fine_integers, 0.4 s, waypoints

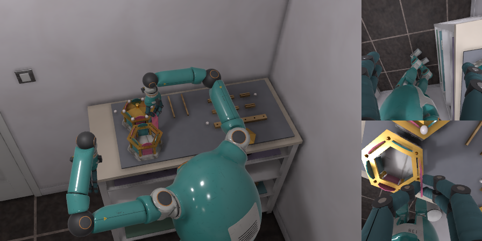R 488 -104 225, -1 -5 -100, -1 -100 5, 0, tips 0 -8 145, 12 7 146, -12 6 147. L 355 340 287, 0 1 -100, 73 -69 -1, 126, tips 0 75 145, 12 -74 147, -12 -74 147. Base. Camera -521 710 1682, 46 -46 -76, -69 -72 1
48778,-10428,22520,30911,-123,-186,0,0,-820,14516,1152,735,14592,-1152,649,14670,35459,33956,28704,-28799,-12389,5,12610,0,7515,14544,1152,-7404,14655,-1151,-7405,14655,0,0,0

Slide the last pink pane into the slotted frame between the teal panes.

48699,-9905,21647,31032,4,-123,0,0,302,14005,1151,-40,14256,-1152,-261,14238,35463,33973,28688,-28800,-12392,8,12610,0,7515,14544,1151,-7404,14655,-1152,-7405,14655,2,11,-3
